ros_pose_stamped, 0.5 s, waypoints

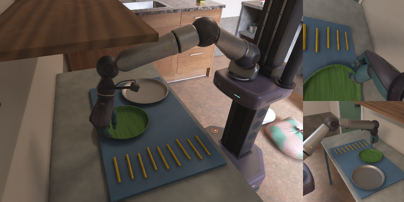R 739 47 64, -19 -18 -97, 70 66 -26, 11, tips 15 28 125, 15 66 126, 6 44 74, -10 40 66, -21 39 60. Base. Camera 842 590 586, -36 -73 -59, -90 44 -1
pose: {position: {x: 0.7393, y: 0.0473, z: 0.0635}, orientation: {x: -0.394, y: -0.910, z: 0.120, w: 0.050}}
gripper: {position: 0.0113}
thumb: {thumb_x: 0.0151, thumb_y: 0.0283, thumb_z: 0.1247}
index: {index_x: 0.0151, index_y: 0.0655, index_z: 0.1257}
middle: {middle_x: 0.0062, middle_y: 0.0435, middle_z: 0.0739}
ring: {ring_x: -0.0099, ring_y: 0.0401, ring_z: 0.0659}
little: {little_x: -0.0214, little_y: 0.0392, little_z: 0.0597}
base: {forward: 0.0000, left: 0.0000, turn_left: 0.000}

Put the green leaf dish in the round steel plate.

pose: {position: {x: 0.7411, y: 0.0477, z: 0.0275}, orientation: {x: -0.394, y: -0.910, z: 0.120, w: 0.050}}
gripper: {position: 0.0116}
thumb: {thumb_x: 0.0152, thumb_y: 0.0283, thumb_z: 0.1248}
index: {index_x: 0.0148, index_y: 0.0654, index_z: 0.1257}
middle: {middle_x: 0.0061, middle_y: 0.0435, middle_z: 0.0740}
ring: {ring_x: -0.0100, ring_y: 0.0401, ring_z: 0.0657}
little: {little_x: -0.0212, little_y: 0.0393, little_z: 0.0597}
base: {forward: 0.0000, left: 0.0002, turn_left: 0.000}
